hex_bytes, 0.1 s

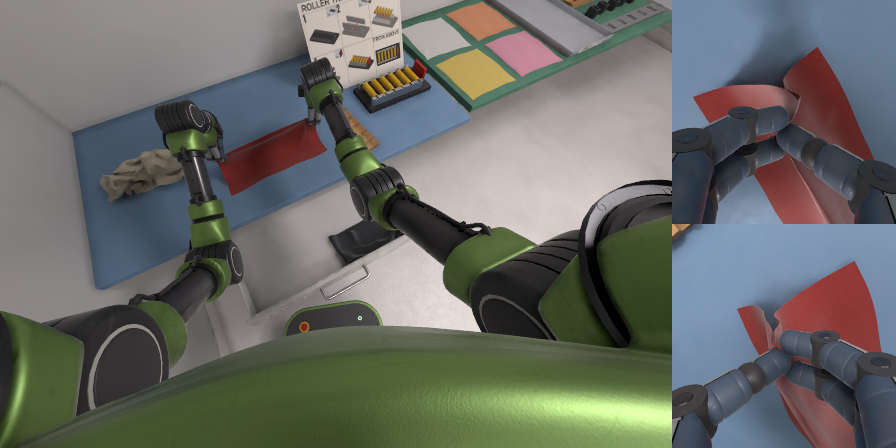R -80 644 687, -11 99 9, 16 11 -98, 0, tips 0 -4 140, 12 6 143, -12 7 144. L -368 644 529, -6 100 4, -1 -4 100, 0, tips 0 4 141, 12 -6 144, -12 -5 144. Base. Head -9 66. Camera 1544, 0 91 41, 100 0 0

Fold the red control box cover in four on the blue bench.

7BF7BB7B084C7D57F3FF58008008008008008008008008008188017B17D082880DFFF800800800800800800800800800800800800800800
